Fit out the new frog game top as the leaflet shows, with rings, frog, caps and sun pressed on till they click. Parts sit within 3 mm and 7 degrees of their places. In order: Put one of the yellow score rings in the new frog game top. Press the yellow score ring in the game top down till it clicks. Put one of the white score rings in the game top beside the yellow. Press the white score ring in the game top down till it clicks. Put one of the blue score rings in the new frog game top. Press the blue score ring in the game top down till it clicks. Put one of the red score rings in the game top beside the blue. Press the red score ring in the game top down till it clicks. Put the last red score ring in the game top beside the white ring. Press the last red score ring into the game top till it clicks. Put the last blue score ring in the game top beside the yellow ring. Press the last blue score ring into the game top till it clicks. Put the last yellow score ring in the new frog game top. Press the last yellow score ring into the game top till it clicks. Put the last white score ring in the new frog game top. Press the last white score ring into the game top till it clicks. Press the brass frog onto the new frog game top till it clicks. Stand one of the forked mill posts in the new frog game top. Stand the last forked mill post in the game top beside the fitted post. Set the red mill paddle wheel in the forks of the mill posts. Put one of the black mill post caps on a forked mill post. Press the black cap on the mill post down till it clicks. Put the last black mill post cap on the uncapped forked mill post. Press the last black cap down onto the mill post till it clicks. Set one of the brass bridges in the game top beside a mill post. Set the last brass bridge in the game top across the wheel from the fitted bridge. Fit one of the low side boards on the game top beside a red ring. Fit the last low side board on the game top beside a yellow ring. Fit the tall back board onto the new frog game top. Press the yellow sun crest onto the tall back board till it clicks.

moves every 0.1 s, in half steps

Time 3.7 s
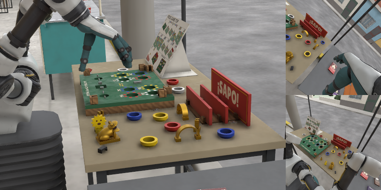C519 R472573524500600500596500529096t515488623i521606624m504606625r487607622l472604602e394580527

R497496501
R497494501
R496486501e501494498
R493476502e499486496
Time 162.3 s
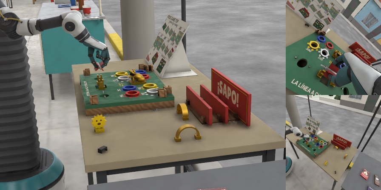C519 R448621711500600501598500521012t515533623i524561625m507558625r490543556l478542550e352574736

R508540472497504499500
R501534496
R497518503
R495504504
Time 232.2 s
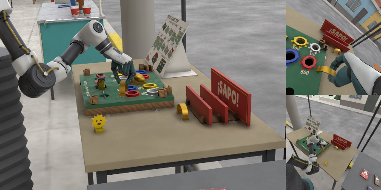C519 R475621654500600500600500491017t516530624i523561626m507561625r490543556l478542551e408600593

B459499568
B464500560
R499498502 B470500550
B476500541
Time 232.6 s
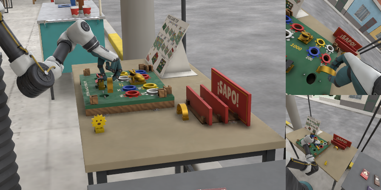C519 R461621666500600500600500509017t516530624i523561626m507561625r490543556l478542551e407600594

B483500530
B490501517
hold
hold
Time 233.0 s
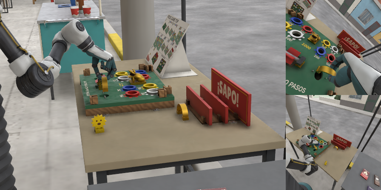C519 R457621670500600500599500515017t516530624i523561626m507561625r490543556l478542551e406600595

hold
hold
hold
hold
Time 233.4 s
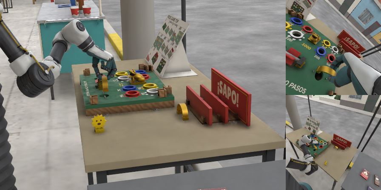C519 R457621670500600500599500515017t516530624i523561626m507561625r490543556l478542551e406600595

R490500512500496500500
R483504523501494498500
R483514523501494498500
R491518511
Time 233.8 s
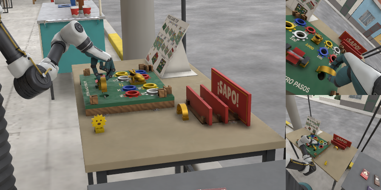C519 R455623673500600500598500518017t516530624i523561626m507561625r490543556l478542551e402603598

R497514503
R500506500
hold
R497498500
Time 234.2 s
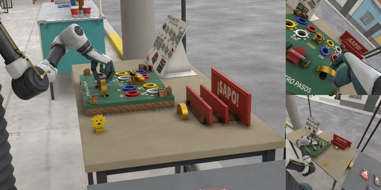C519 R455625673500600500598500518017t516530624i523561626m507561625r490543556l478542551e400604598

hold
hold
R499502502500496500500
R499508502501494498500t501520494i499490497
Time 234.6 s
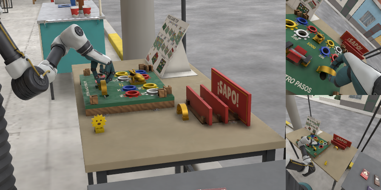C519 R455626673500600500598500520017t516530624i523561626m507561625r490543556l478542551e400604598

R499516502
R499518502
R499514502
R499506502
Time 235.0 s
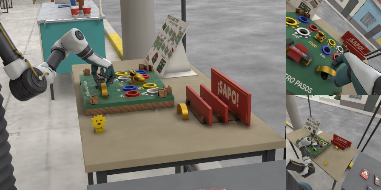C519 R455629673501600501598499521017t515530624i523561626m507561625r490543556l478542551e399604597

hold
hold
hold
hold
hold
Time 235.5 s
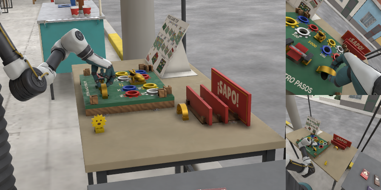C519 R455630673501600501598499521017t515530624i523561626m507561625r490543556l478542551e399604597

R497500503t501510497i499494498m500496498
R497498503t501500500i500499500m500499500
R497484503t500498500i500502500m500502500
R500468500t500496500i500504500m500504500
R515462495t500492500i500511500m500510500r500499502l500499501
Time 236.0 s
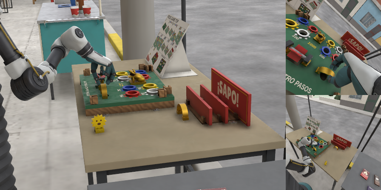C519 R455626673501600501598499521024t515526624i523565626m507565625r490543556l478542551e400604597

R536472483t500494500i500509500r500499504l501497503
R561486468t500497500l500499504
R583496458r500499506l500499503
R597500451499500502500r500499505l501499506
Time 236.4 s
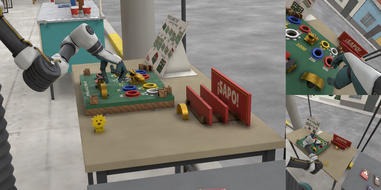C519 R468624667501600501598499521036t515521624i523572626m507572625r490541562l478540555e414593587

R600502451r500499505
R598504452i500499500r500500502
R598506452r500500501
R600506451
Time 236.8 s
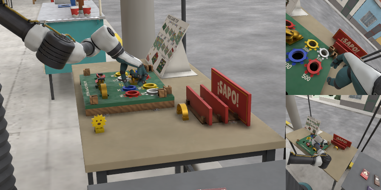C519 R488626657500600500598500521036t515521624i523572626m507572625r490540565l479539559e429572578

R600506451
R600506451
R600506451
R601504449
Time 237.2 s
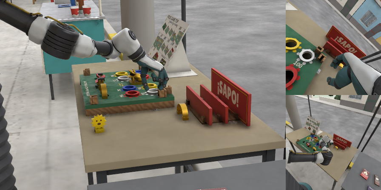C519 R508628647500600500598500521035t515521624i523571626m507572625r490540566l479539559e433565578

R600506451
R597506451498500499500
R589506455
R570504465
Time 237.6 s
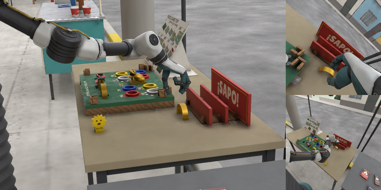C519 R528629637500600500598500521035t515521624i523571626m507572625r490540566l479539559e434570589

R545502478
R522500490
R505500497
R496498499
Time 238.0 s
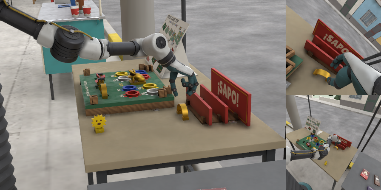C519 R533630635500600500598500521035t515521624i523571626m507572625r490540566l479539559e434571597

R494496500500500500500
hold
hold
hold
R494496500
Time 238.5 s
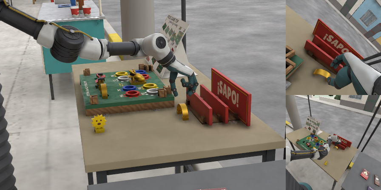C519 R533630635500600500598500521035t515521624i523571626m507572625r490540566l479539559e434571597

R494500500
R493520499500498500500
R493540499t500501500i500498500
R493548499500498500500t500506499i500496499m499497499
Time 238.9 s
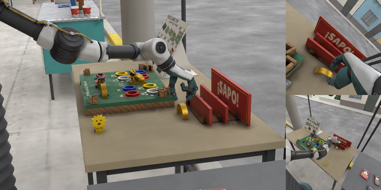C519 R532636635499600500598501522034t515522624i523570626m507572625r490540566l479539559e434573600

R496542499t500505500i500494500m500495500
R496524499498498499500t500504500i500494500
R494510500t500503500i500495500m500496500
Rt500504500i500494500m500495500
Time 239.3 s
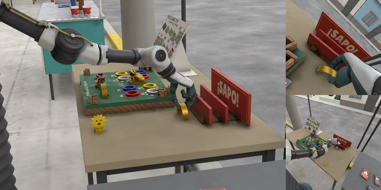C519 R532641635500600500597500523023t515527624i523564626m507567625r490540566l479539559e433575606

R494496498i500494500m500495500
Rt500501500i500500499m500495500
Rt500499500i500501499m500495500
Rt500502500i500496499m500499500
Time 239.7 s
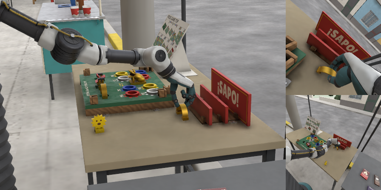C519 R532641635500600500597500523020t515527625i524563625m507562626r490540566l479539559e433575606

Rt500510498i499492499m499497498r500500499l500501499
Rt501518495i499489498m499495497r500500497l500500498
Rt502522493i498489496m499492496l501500497
Rr500500497l501500497
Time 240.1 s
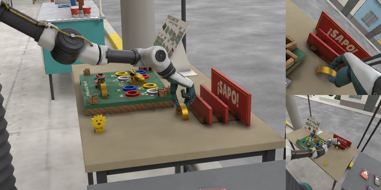C519 R532641635500600500597500523017t515529624i524560626m506561625r490540563l479539557e433575606

Rt503521493i498488496m500491497r500500497
Rl500500498
R492494501r500500497l500500498
R490494499
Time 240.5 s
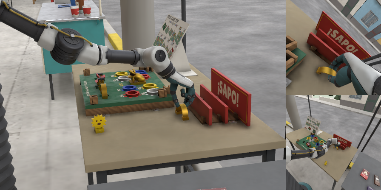C519 R532641635500600500597500523017t515529624i525560626m506561625r490540560l479539554e433575605

Rr500501497l500501498
hold
R496494499
Rr500501498l500501499
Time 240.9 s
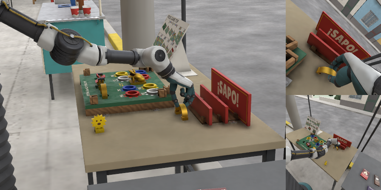C519 R532641635500600500597500523017t515529624i525560626m506561625r490541557l479540552e433575604

R496480499
R494454500
R490418505r499501499l500501499
R481392516
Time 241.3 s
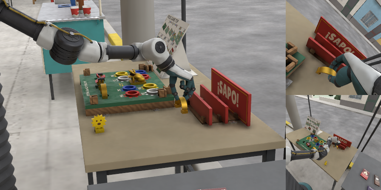C519 R531632636500600499597500523017t515529624i525560626m506562625r490542556l478541551e433573598

R464386533
R447398552
R432422574500502500500
R423444587
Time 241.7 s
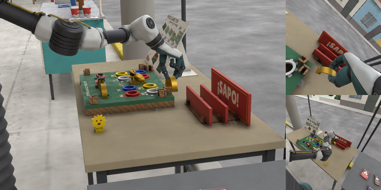C519 R522614647501600499597499522017t515529624i525560626m506562625r490543556l478542551e436563587

R418464593
R417476595t504520494i497487496
R415482596502500501500
R414482598502502501500
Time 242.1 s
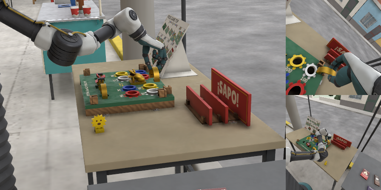C519 R506610665500600500598500522017t516529624i524560626m506561625r490543556l478542551e433573594

R415482593
R414482595
R417484595
R415484596
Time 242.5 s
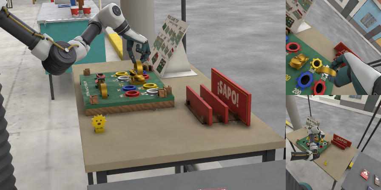C519 R490608684500600500598500521017t516529624i524560626m506561625r490543556l478542551e423587614

R415484596500502500500
R415482593
R415482593
R416482592
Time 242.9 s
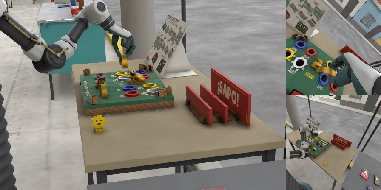C519 R474605703500600500598500520017t516529624i524560626m506561625r490543556l478542551e409592636

R417484595500502500500
R417482595
R415484593
R415488593
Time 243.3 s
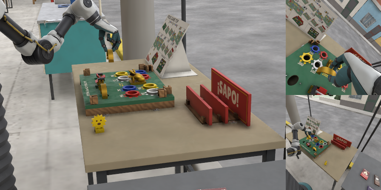C519 R458603722500600500598500519017t516529624i524560626m506561625r490543556l478542551e395590655

R418504590i497486494m499493496
R425528585500502500500
R436560569
R453586549
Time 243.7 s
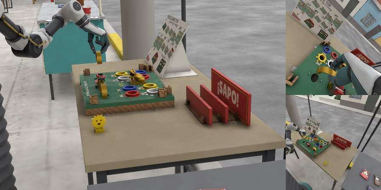C519 R444611738500600499598500518017t516528625i523560626m506560624r490543556l478542551e383585666

R474590525
R488576508
R497546500
R498520499t502521493i498487495m500494498
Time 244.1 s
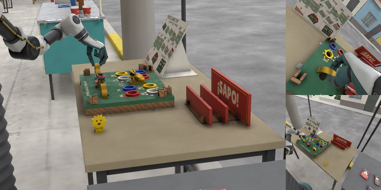C519 R442625740500600499598500518017t516528625i523560626m506560624r490543556l478542551e380586665

R498504499
hold
hold
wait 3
R500496497
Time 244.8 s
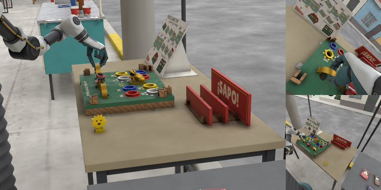C519 R442625740500600500598500518017t515529624i523560626m506561625r490543556l478542551e380587665

hold
hold
hold
R497500500501502498500
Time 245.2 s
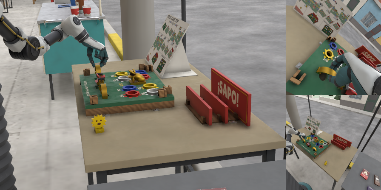C519 R443625740500600500598500518017t515529624i523560626m506561625r490543556l478542551e380587665

R497506500503504497500
R496514499
R496518499
R496514499
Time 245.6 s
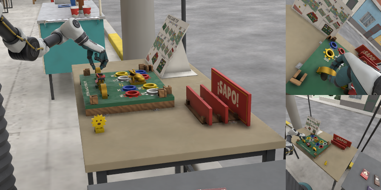C519 R443629740501600501599499517017t515529624i523560626m506561625r490543556l478542551e380587664

R498506499
hold
hold
hold
R498498499t501510498i499493498m500496499
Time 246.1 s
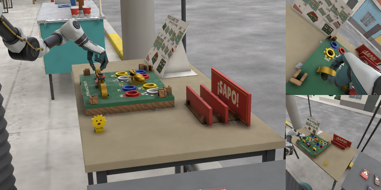C519 R443630740501600501599499517017t515529624i523560626m506561625r490543556l478542551e380587664

R498494499t500501500i500499500m500499500
R497470497t500498500i500502500m500502500
R497442497t500497500i500504500m500505500
R497426500t500495499i500510499m500508499r500499502l500499501
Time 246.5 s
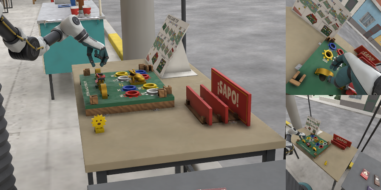C519 R443623740501600501599499517023t515526625i523563626m506564625r490543556l478542551e380587665

R496434499t500497500i500508500m500506500r500498506l501497503
R496458499t500499500l500499504
R497478500r500500503l501499503
R498492499r500500505l500501504
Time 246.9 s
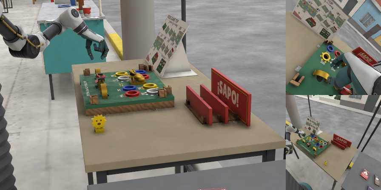C519 R443616740501600501599499517031t515523625i523570626m506569625r490541561l478540555e380585666

Rt500501500i500499500l501499504
Rr500499503l501499504
Rr500500502
hold
B502499497
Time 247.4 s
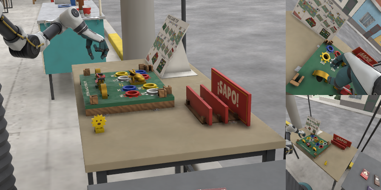C519 R443616740501600501599499517030t515524625i523569626m506569625r490540566l479539559e380585666

B508495486
B516490471
B524485457
R505502504500500500500 B531480445
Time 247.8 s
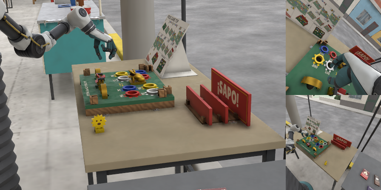C519 R456615734502600501600498509030t515524625i523569626m506569625r490540566l479539559e389585666

B536476435
B539474429
B540473427
B540472426
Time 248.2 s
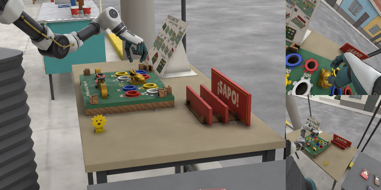C519 R493616715502600500599498489030t515524625i523569626m506569625r490540566l479539559e413585661

B537474430
B534477438
B529481447
B522486460
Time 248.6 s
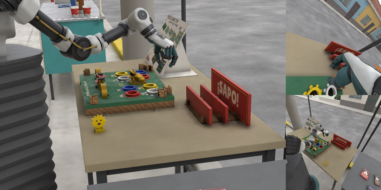C519 R523616691501600500596499471030t515524625i523569626m506569625r490540566l479539559e433586652

B513492475
hold
hold
hold
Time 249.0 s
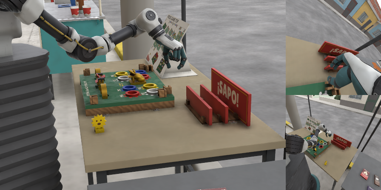C519 R528616684502600500594499467030t515524625i523569626m506569625r490540566l479539559e437586650

hold
hold
hold
R500498500
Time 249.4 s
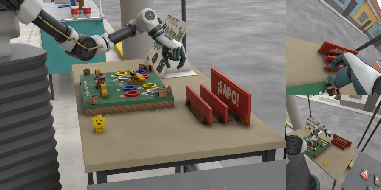C519 R528616684502600500594499467030t515524625i523569626m506569625r490540566l479539559e438585650

hold
hold
hold
hold
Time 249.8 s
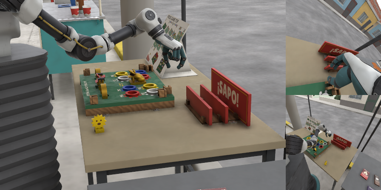C519 R528616684502600500594498467030t515524625i523569626m506569625r490540566l479539559e438585650

Ri500501500
Rt500495501i500507501m500503501r500499501
Rt500484502i500519502m500513502r500498514l501498506
Rt500472500i499529500m499526501r498515543l500502528
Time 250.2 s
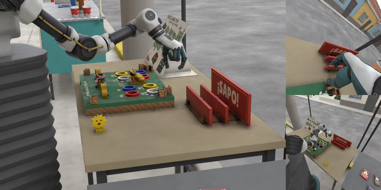C519 R528616684502600500594498467051t515514626i523583628m506577627r490538576l479537564e438585650

Rt500470497i498528497m498530499r497547553l496528547
Rt500479497m498524498r498560537l493557538
Rr500550511l492561513
Rr501523499l497537495
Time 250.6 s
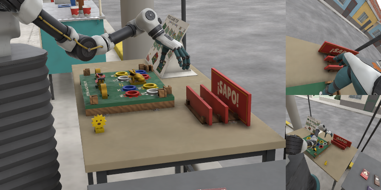C519 R528616684502600500594498467096t515488623i522605624m504606625r488600623l472596607e438585650

Rr500511498l500514494
Rt500504501i499497501m500498500r500500499l501500500
R506500483500494500500t500516501i499484501m500488500r500488500l500489505
R517504458500486500500i500485501m500488500l500490504
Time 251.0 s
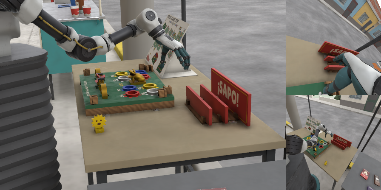C519 R529616683502600500595499469083t515498625i521594626m504599625r488596622l473594607e438586649

R531510427500476500500t500512500i500489500m500488500r500488500l500490503
R542514404500468500500t500511500i500490500m500488500r500488500l500487501
R549518391500462500500t500514500i500489500m500488500r500488500l500487500
R549520390500460502500t500513500i500490500m500488500r500488500l500489500
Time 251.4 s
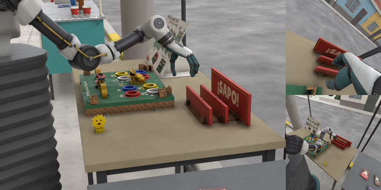C519 R538620664501600500600499491053t515514624i521581626m504584625r488581622l473578609e442592634

R548518393500462502500t500511500i500489500m500488500r500488500l500491500
R548518393500462500500t500509500i500488500m500488500r500488500l500495500
R539512410500468500500t500507500i500494500m500489500r500495500l500496500
R528506432500476500500t500503500i500495500m500495500r500496500
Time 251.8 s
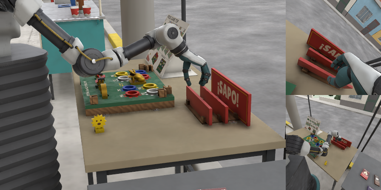C519 R547624645500600500599500514030t515525625i521570626m504569625r488570622l473571609e449592613

R516502462500486500500t501500500m500499500
R505500485t501506499i500494499m500499500
R498500498t500502500i500499500
Ri500501500
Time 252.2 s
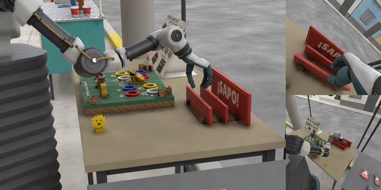C519 R548625641500600500598500519024t515528624i521566626m504568625r488568622l473570609e450591609

hold
Rt500499500
hold
R496502499
R496518501
